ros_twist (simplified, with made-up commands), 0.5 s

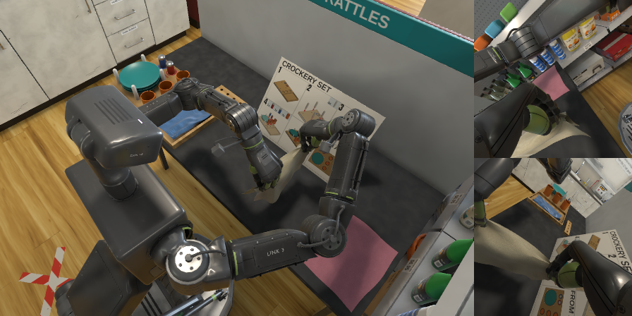R 545 -127 982, -1 1 -100, -6 100 1, 0, tips 13 45 124, 21 50 126, 4 57 124, -13 48 122, -27 50 110. L 344 -134 982, -1 -1 -100, -6 100 -1, 0, tips 16 -39 123, 21 -52 125, 4 -48 126, -13 -47 122, -27 -49 109. Base. Camera 9 -422 1753, 36 44 -82, 77 -64 0

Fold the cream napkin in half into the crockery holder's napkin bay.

right_twist: {linear: {x: 0.000, y: 0.000, z: 0.000}, angular: {x: 0.00, y: 0.00, z: 0.00}}
right_gripper: {position: 0.000}
right_thumb: {thumb_x: 0.000, thumb_y: 0.000, thumb_z: 0.000}
right_index: {index_x: 0.000, index_y: 0.000, index_z: 0.000}
right_middle: {middle_x: 0.000, middle_y: 0.000, middle_z: 0.000}
right_ring: {ring_x: 0.000, ring_y: 0.000, ring_z: 0.000}
right_little: {little_x: 0.000, little_y: 0.000, little_z: 0.000}
left_twist: {linear: {x: 0.000, y: -0.001, z: 0.000}, angular: {x: 0.00, y: 0.00, z: 0.00}}
left_gripper: {position: 0.000}
left_thumb: {thumb_x: 0.000, thumb_y: 0.000, thumb_z: 0.000}
left_index: {index_x: 0.000, index_y: 0.000, index_z: 0.000}
left_middle: {middle_x: 0.000, middle_y: 0.000, middle_z: 0.000}
left_ring: {ring_x: 0.000, ring_y: 0.000, ring_z: 0.000}
left_little: {little_x: 0.000, little_y: 0.000, little_z: 0.000}
cmd_vel: {linear: {x: -0.004, y: 0.082}, angular: {z: 0.003}}
